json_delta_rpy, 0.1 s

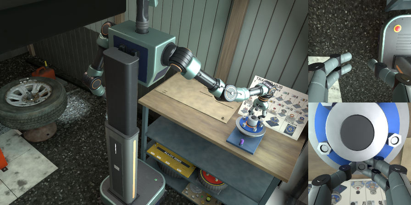R 506 -597 976, 0 1 -100, -1 100 1, 6, tips 0 -11 144, 12 14 146, -12 10 145. L 104 329 660, -2 12 -99, -8 -99 -12, 30, tips 0 24 145, 12 -23 147, -12 -23 147. Base. Camera -906 -781 2028, 64 45 -62, 61 -79 6

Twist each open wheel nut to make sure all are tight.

{"right": {"position": {"x": -0.6, "y": 0.0, "z": 0.1}, "rotation": {"roll": 0.0, "pitch": 0.0, "yaw": -2.6}, "grip": 0.00}, "left": {"grip": 0.24}}
